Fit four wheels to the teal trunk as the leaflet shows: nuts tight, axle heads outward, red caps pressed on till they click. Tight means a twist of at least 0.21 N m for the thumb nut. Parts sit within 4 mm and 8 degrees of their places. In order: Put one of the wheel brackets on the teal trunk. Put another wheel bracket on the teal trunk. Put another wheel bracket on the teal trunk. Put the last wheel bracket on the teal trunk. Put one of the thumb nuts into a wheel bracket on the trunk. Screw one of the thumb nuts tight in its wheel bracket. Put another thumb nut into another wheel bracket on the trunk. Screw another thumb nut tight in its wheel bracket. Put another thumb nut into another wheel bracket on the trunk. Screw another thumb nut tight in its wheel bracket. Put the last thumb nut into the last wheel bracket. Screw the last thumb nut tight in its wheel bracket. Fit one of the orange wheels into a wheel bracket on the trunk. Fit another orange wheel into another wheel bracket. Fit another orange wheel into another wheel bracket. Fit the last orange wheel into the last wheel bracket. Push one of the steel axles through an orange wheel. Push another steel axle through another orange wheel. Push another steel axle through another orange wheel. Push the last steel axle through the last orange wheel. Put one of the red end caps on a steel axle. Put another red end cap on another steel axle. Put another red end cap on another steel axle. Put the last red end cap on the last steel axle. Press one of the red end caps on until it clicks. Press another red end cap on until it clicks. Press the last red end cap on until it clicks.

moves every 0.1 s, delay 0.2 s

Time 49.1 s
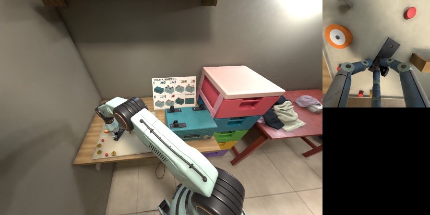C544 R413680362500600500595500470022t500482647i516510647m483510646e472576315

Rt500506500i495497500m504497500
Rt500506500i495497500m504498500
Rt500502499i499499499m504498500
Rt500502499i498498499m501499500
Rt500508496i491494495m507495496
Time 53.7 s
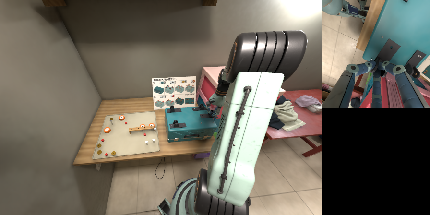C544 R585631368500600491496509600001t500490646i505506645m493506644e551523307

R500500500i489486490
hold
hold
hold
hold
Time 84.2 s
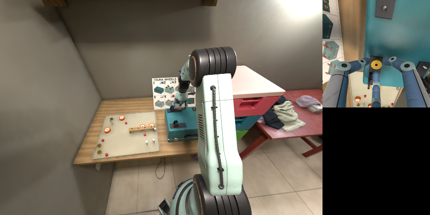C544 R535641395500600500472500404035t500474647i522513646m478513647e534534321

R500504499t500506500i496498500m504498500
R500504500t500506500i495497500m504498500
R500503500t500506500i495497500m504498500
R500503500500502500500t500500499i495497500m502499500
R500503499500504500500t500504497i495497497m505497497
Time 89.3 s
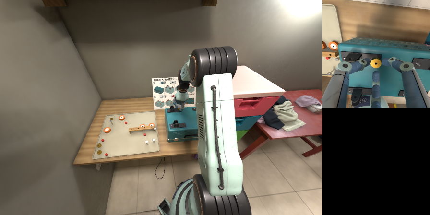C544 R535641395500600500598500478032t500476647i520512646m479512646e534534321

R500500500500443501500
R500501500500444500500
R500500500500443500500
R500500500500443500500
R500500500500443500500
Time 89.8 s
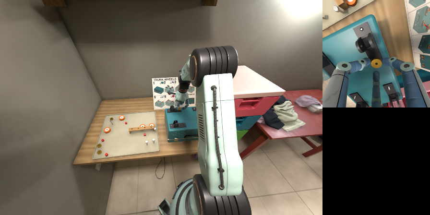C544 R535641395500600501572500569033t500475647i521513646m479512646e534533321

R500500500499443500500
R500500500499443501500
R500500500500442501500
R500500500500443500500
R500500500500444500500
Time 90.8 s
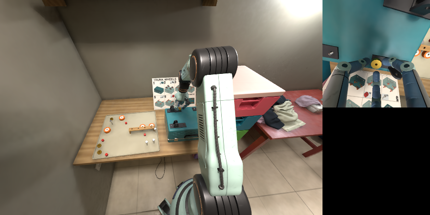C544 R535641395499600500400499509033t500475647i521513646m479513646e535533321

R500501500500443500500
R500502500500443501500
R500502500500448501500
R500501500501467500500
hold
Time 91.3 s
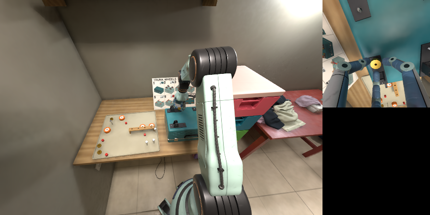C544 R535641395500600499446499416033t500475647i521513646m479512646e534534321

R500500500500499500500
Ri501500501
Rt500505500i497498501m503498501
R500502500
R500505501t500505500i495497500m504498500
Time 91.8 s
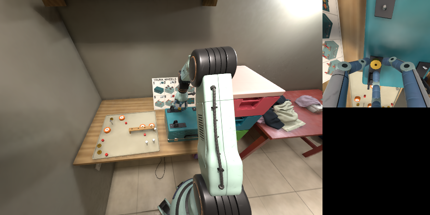C544 R535642395500600500472500404033t500475647i521513646m479512646e534534321

Rt500505500i495497500m505497500
R500502500t500500499i495497500m505497500
R500502500500501500500t500501499i499499499m501499499
R500503500500504500500t500505497i493496496m507496496
R500503500500510500500t500511496i488493493m512494493
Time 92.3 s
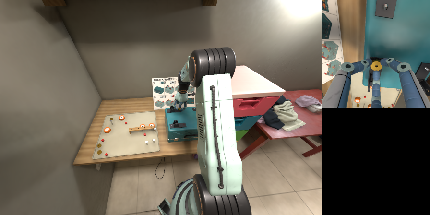C544 R535643395500600500472500404024t500481647i517510647m482511647e534534322

R500502500500518500500t500513495i484491492m516491492
R500501500500533500500
R500501500500545500500i484493492m514490492
R500501500500551500500
R500501500500553500500
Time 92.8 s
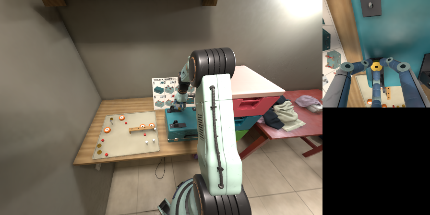C544 R535644395500600500444500417021t500482646i516508646m484511646e534535322

R500501500500554500500
R500501500500553499500
R500501501500553499500
R500501501500553500500i483495492m513488492
R500501501500553500500
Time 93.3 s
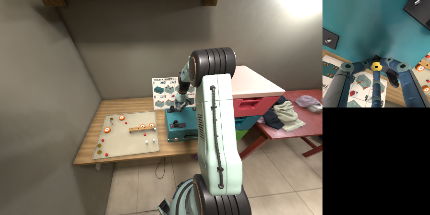C544 R535644395500600500400500500021t500482646i516508646m484511646e534534322

R500501501500553500500
R500501501501552500500
R500501501501553500500
R501501501500553500500
R501501501500553500500
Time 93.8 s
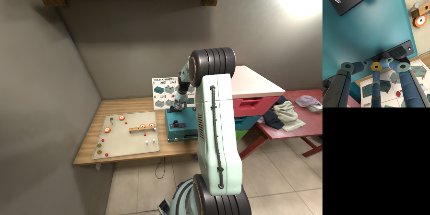C544 R535644395500600500438500578021t500482646i516509646m483509646e534534322

R501501501500553499500
R501501501500553499500
R501501501500553500500
R501501501500553500500
R501501501500552499500
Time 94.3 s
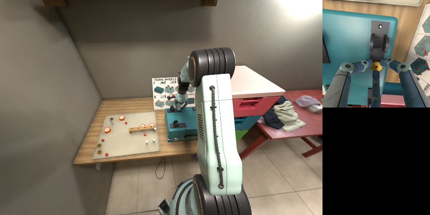C544 R535644395501600500541500591021t500482646i516509646m483509646e534535322

R501501500500553499500
R501501500501553499500m514491493
R502500500501553499500
R501500500500552500500
R501501500500553500500
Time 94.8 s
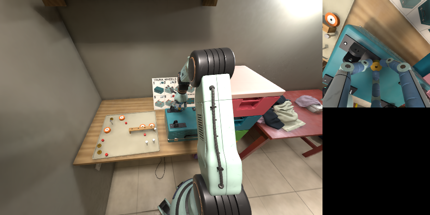C544 R535644395501600500599499514021t500481646i515509646m483509646e534535322

R501501499500553499500
R501500499500552499500
R501501499500552500500
R500501499500548500500
R500500499500530500500
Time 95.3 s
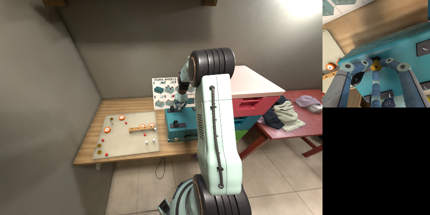C544 R535644395501600500565500424021t500481646i515509646m483509646e534535322

hold
Ri485493493m515491492
hold
Rt500509496i489495494m511493494
Rt500503499i496498498m504498498
R500500500500497500500t500499500i501501500m499500500
R500499500500493499500t500497500i503502500m497502500
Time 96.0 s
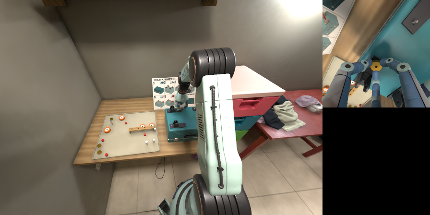C544 R535644395500600500524500403021t500481646i515509646m483509646e534535322

R500498499500488499500t500495500i504503500m496502500
R500496499500471500500
R500494500500454501500t500498500i503502500
R500496500500448500500t500499500m499501500
R500498500500447500500m500501500
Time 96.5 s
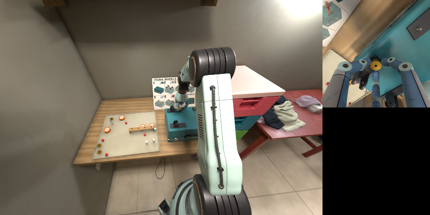C544 R535643395501600500547500412030t500476647i519511646m479511647e534534322

R500499500499446500500i501500500
R500500500500446500500
R500501500500446501500
R500500500500446501500
R500500500500447500500
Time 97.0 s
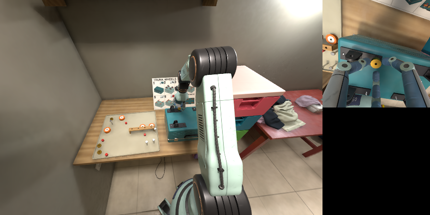C544 R535642395501600501600499494033t500475647i521512646m478512647e534534321

R500500500500446500500
R500500500500446500500
R500500500500446500500
R500500500500446501500
R500500500500446501500
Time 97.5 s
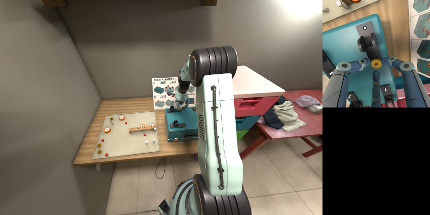C544 R535642395500600501557499582033t500475647i521512646m478512647e534533321

R500500500500446500500
R500500500500445500500
R500500501500446500500
R500500500500446500500
R500500500500445500500
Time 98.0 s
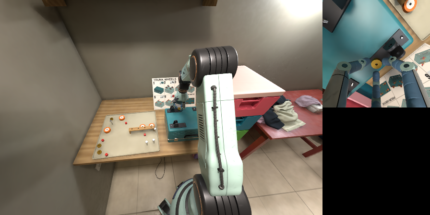C544 R535642395499600501468499595033t500475647i521512646m478512647e535533321

R500500500500446500500
R500500500500446500500
R500500500500446500500
R500500500500447500500
R500501500500445500500
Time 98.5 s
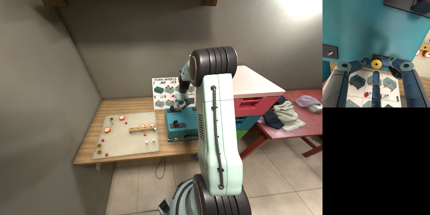C544 R535642395499600500402499520033t500475647i521512646m478512647e535534321

R500502500500446500500
R500502500500451500500
R500501500500469500500
R499500500500489500500
R499500500m499502500
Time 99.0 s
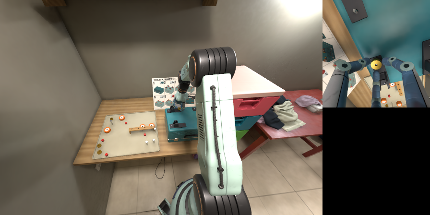C544 R535642395500600499432500427033t500475647i521512646m478512647e534534322

hold
R500501500t500505500i496498500m503498500
R500502500
R500504500t500505500
R500504500t500505500i496498500m504498500
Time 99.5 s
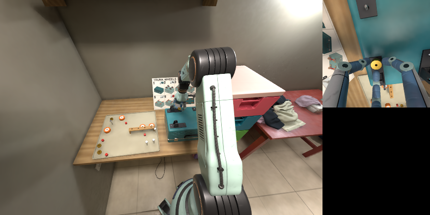C544 R535642395500600499446500416031t500476647i521512646m480512646e534534322

Rt500500499i496498500m504498500
R499502499500502500500t500501500i499500500m501500500
R499503499500504500500t500506497i494497497m506497497
R500503500500510500500t500511496i489494494m511494494
R500502500500518500500t500514494i486492492m514492492
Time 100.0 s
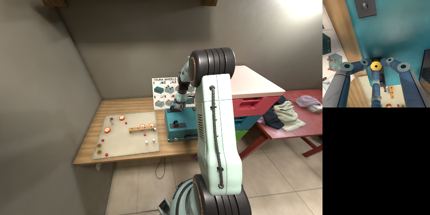C544 R535644395500600500444500417024t500479647i517510647m483510647e534535322

R500501500500533500500
R500501500500547500500m512491493
R500501500500553499500i486494493
R500501500500554499500m512490493
R500501500500554500500
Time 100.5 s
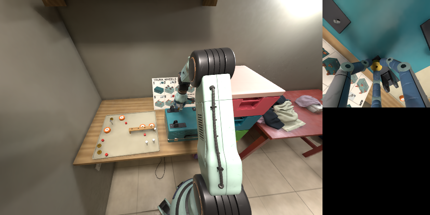C544 R535644395500600500408500462021t500481646i517508646m484510646e534535322

R500501500500554500500
R500501500500554499500
R500501500500554499500
R500500500500554500500
R500501500500555500500i485495493m512489493
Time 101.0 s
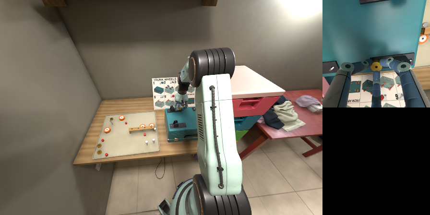C544 R535644395501600500420501560021t500482646i516508646m484510646e534535322

R500501500500554499500
R500500500500554499500
R500500501500553499500
R500501500500554499500
R501501500500554500500
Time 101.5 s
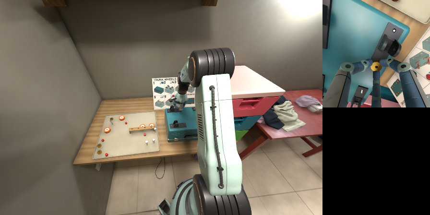C544 R535644395501600499510500599021t500482646i516509646m484510646e534535322

R501500500500554500500t500510496i487497494m509489494
R500500500500553499500t500511495i485497493m510488493
R500501500500550499500i483498493m510486493
R500500499500532499500i483500493m509485493
R501500499i482502494m508483493
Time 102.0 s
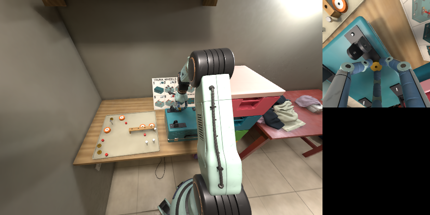C544 R535644395500600499590500544021t500482646i518505645m486512646e534535323

hold
R500500500i481504493m507481492
hold
R500500500500500500500
hold
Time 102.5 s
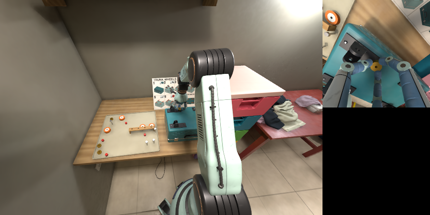C544 R535644395501600499596500527021t500482646i518505646m486513646e534535323

R500500499
R499500499500500500500t500507497i492497497m506493496
R499500500500499500500t500502499i501497500m501499500
R499499500500497500500t500499500i505496501m498501501
R500498500500494500500t500496500i507497500m496502500
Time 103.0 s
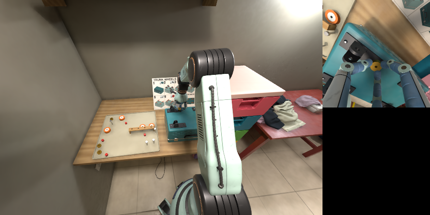C544 R535644395501600499596500528021t500481646i513513645m486512645e534535323

R500496500501485501500t500496500i505499500m495502500
R500494499501471501500i504499500
R500494499501461501500t500498500i502500500m498500500
R500497500500457501500t500498500i502501500m498499500
R500499500500456500500m498498500
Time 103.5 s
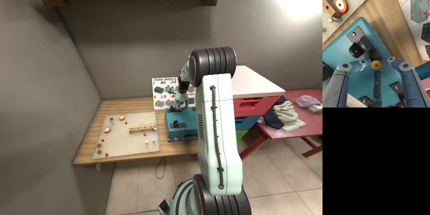C544 R535642395500600500581500558031t500477646i520510646m481515646e534534322

R500500500500455500500i501502500
R500500500500455500500i500502501m498499501
R500501500500456500500
R500502500500464500500
R500502500500480500500
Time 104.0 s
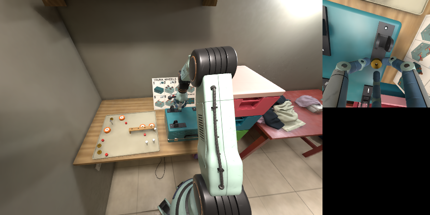C544 R535642395500600500510500600034t500475646i522512646m479513646e534534321

hold
hold
R500503500t500503500i497498500m503497500
R500506501t500505500i495497500m505497500
R500505501m505497500
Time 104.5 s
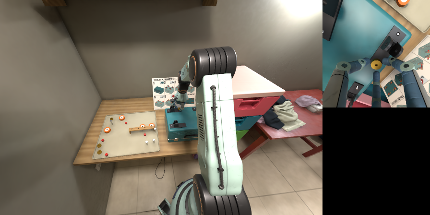C544 R535642395500600500484500599034t500475646i522513647m478513647e534534321

R500503500t500505500i495497500m505497500
Rt500500501i495497500m501499500
R500501500t500501500i498499499m503498499
Rt500510495i486492492m515491492
R500501500500501500500t500520489i476486483m526485483
R500501500500507500500t500523488i473484481m529484480
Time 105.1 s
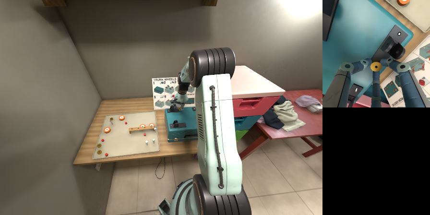C544 R535644395500600500484500599024t500479647i516510648m482510648e534535322

R500500500500514500500t500518491i478487485m524488485
R500500500500517500500t500518490i476487484m524487484
R499500500500518500500t500521488i472486481m526484482
R499500500500518500500t500523487i468486478m527481480
R499500500500518500500t500524486i466486476m527479478
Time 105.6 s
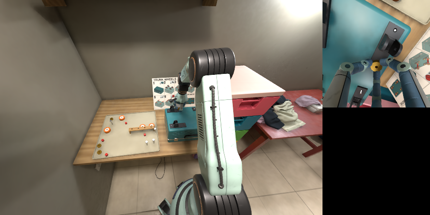C544 R535645395500600500502500600020t500482646i517507646m486510646e534535322

R500500500500518500500t500521488i469489480m524479481
R500499500500518500500t500516492i475495487m519481486
R500499500500517500500t500517491i473496485m519479485
R500500500500517500500t500520490i469496483m521476482
R500500500500518500500t500522488i466495480m523473479
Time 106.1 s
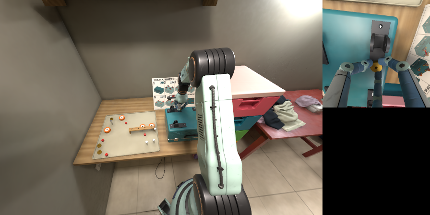C544 R535645395500600500535500594019t500483645i517503645m487514646e534535322

R501499500500517500500t500523487i465496478m523471477
R501499500500513500500i465498479m522469477
R501499500500509500500t501523487i464500479m521467477
R500500500500500500500
Rt501523487i464501479m520466477
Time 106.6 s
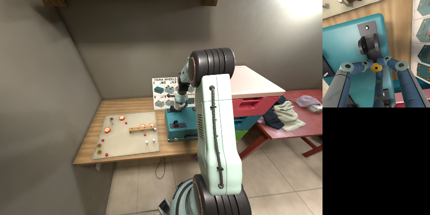C544 R535645395500600500561500579019t500483645i517501645m489516645e534535322

Rt501523486i464502479m520465476
hold
Rt501523487i463503479m520464476
Rt501521488i466501480m521467477
Rt500510496i484497493m513486492
Rt500499500i501500500m500501500
Rt500497500i502501500m498501500
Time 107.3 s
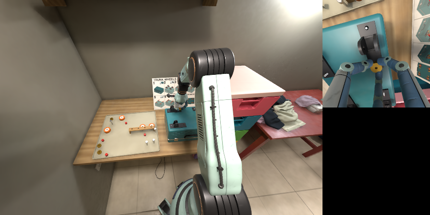C544 R535645395500600500560500580019t500483645i516502645m488515646e534535322

Rt500496500i503503500m495501500
Rt500497500
R500500500500500500500
Rt500500499
hold
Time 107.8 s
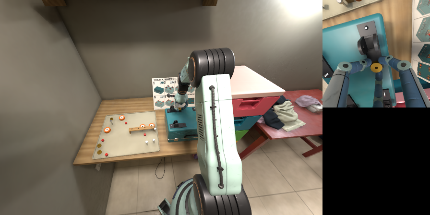C544 R535645395500600500561500580028t500478646i520503645m484517646e534535322

R500493500
R500483500t500499501i501504500m497499500
R493475498500495500500t500498502i501506501m496497501
R483471496500488500500t500497502i501507501m496497501
R471471493500481500500i501505501m497497501
R460475491500475500500m498498500
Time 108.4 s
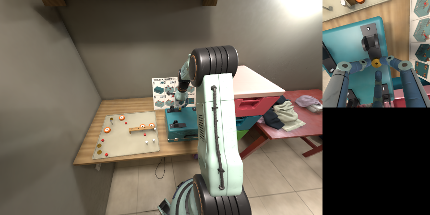C544 R534638395500600500558500581029t500478646i521507645m482516646e534532319

R454480490499472500500t500499500i500502501
R452485489499471500500
R450490489500470501500i500501500
R450493488500470501500
R450495488500471500500
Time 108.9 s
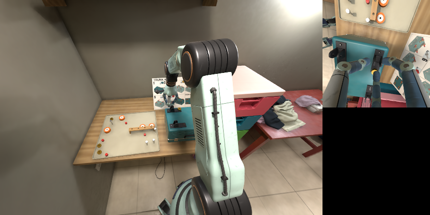C544 R512626390500600500515500599033t500475647i522512647m479513646e526528312

R449496488499471500500
R450498488499472501500
R450499489500472501500
R449499488500472501500
R450500488500473501500
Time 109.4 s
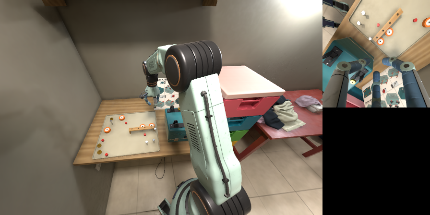C544 R487623384501600500465500594033t500475647i522512646m479513646e517528309

R450500488500473501500
R450500489500474500500
R449500488499474500500
R449501488499475501500
R452500489500477501500
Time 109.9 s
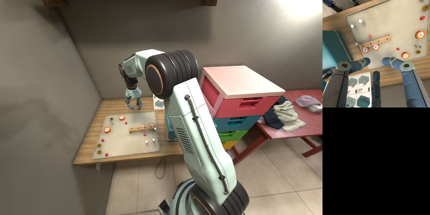C544 R456622376500600501419500559033t500475647i522512646m479513646e505534309

R455498490500479501500
R465497492500484501500
R475498494500490500500
R487498497500495500500
R495499499
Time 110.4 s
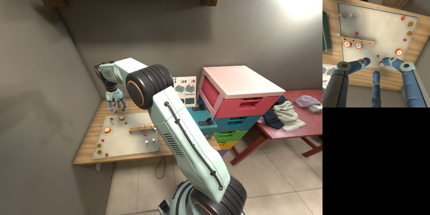C544 R431622370500600500402500521033t500475647i522512646m479513646e492543310

hold
hold
B502500500
B509503500
B522506499
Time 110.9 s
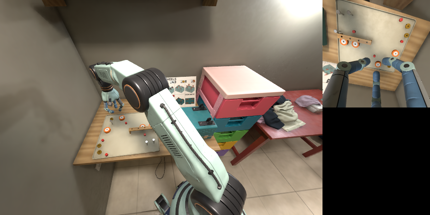C544 R428621369500600500401500517033t500475647i522512646m479513646e490545310

B535509498
B546512497
B553514497
B557515497
B557515497
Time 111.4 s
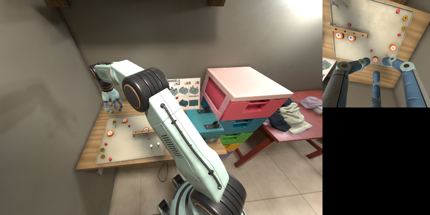C544 R428621369500600500401500517033t500475647i522512646m479513646e489545310

B554514497
B546512497
B536509498
B524506498
B511503499
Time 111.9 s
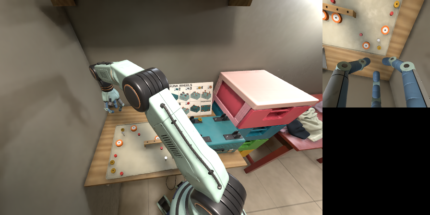C544 R428622369500600500401500517033t500475647i522512646m479513646e489545311

hold
hold
hold
hold
hold
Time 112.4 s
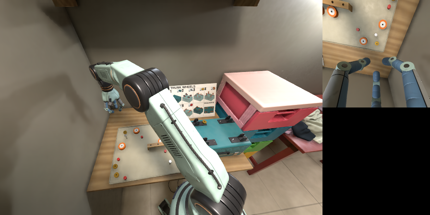C544 R428621369500600500401500517033t500475647i522512646m479513646e489545311

hold
hold
R500509499500496500500
R499520499500491500500
R498533499500485500500
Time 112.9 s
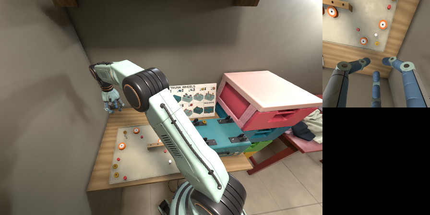C544 R428621369500600500401500517033t500475647i522512646m479513646e490545310

R499546499500480500500
R499552499500479501500
R500554499500481501500
R500554499500485500500
R500554499500488500500
